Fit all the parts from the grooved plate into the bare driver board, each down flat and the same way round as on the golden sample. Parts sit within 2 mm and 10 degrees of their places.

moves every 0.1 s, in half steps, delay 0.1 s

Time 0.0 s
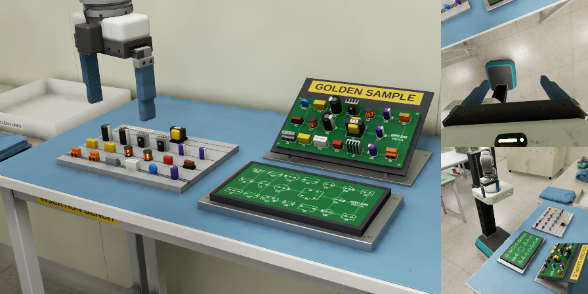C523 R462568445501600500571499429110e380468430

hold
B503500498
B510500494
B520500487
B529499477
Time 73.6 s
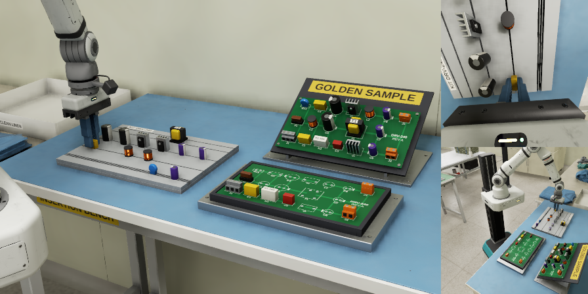C523 R418634575500600500447500415011e407498524

R500470500
R501450498
R508438493
R536438481
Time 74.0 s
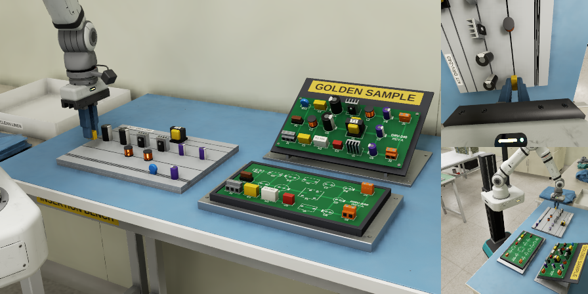C523 R418626575500600500448500415011e407495521

R565446465
R586466454
R594482450
R596492449
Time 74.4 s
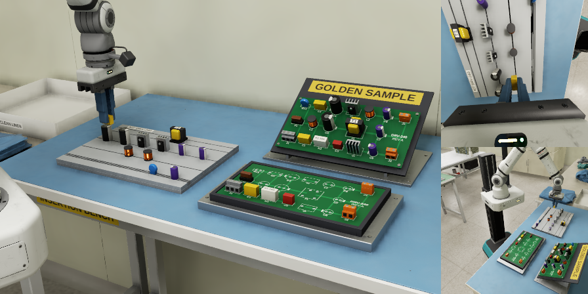C523 R432616568500600500447500415011e411488511

R596494449
R596496449
R596498449
R596496449500500500500
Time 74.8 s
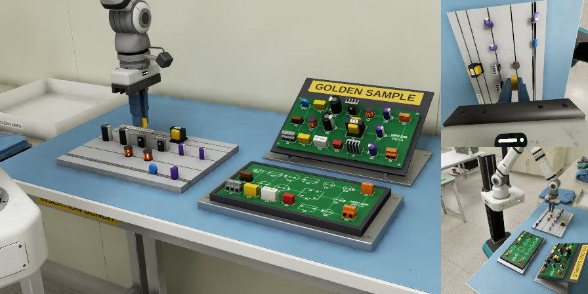C523 R453615557500600500447500415011e421486505

R596496449
R596496449
R596496449
R596496449
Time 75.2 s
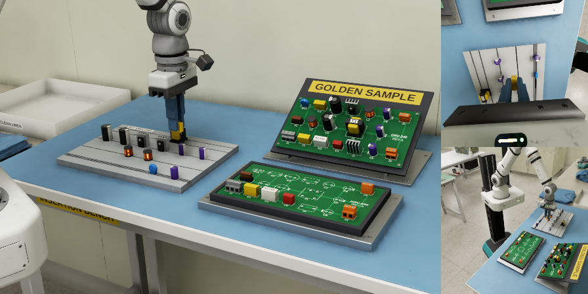C523 R474615546499600500447500415011e432487499

R596496449
R596496449
R596496449
R596498449
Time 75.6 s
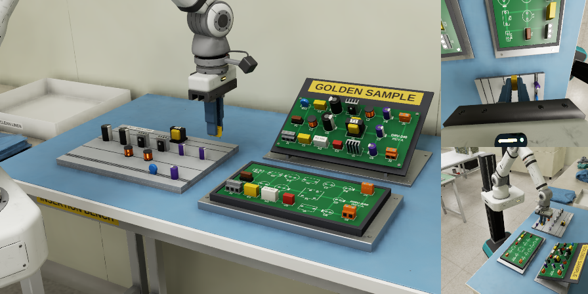C523 R494614535499600500447500415011e442490493

R594500450
R593510452
R585522455
R560538467
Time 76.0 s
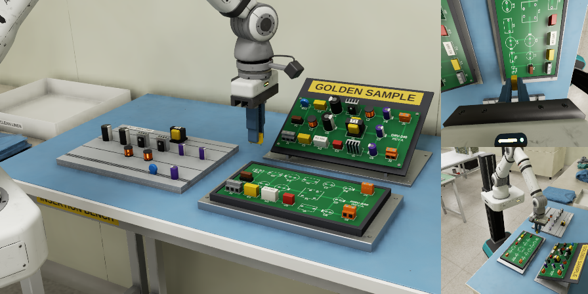C523 R514615524499600500447500415011e452495489

R534548481
R513542493
R503528500
R500512500
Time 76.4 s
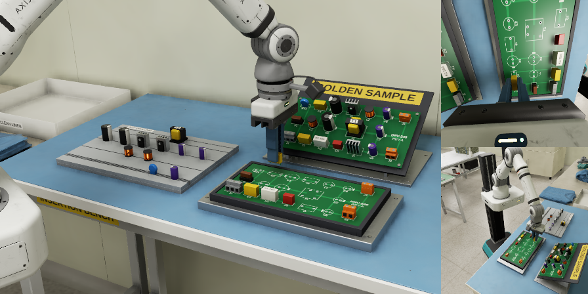C523 R521624521500600500447500415011e460503488

hold
hold
R499508502
R499516502
R499518502
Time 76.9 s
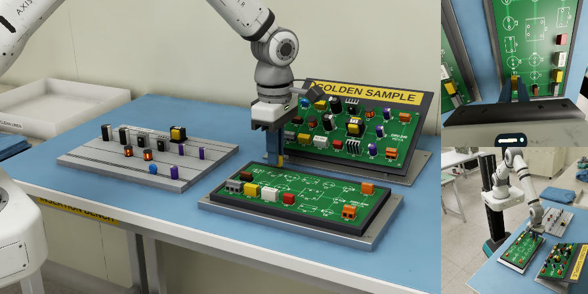C523 R521625521500600500447500415011e461504489

R500514500
R500508500
hold
R498500499
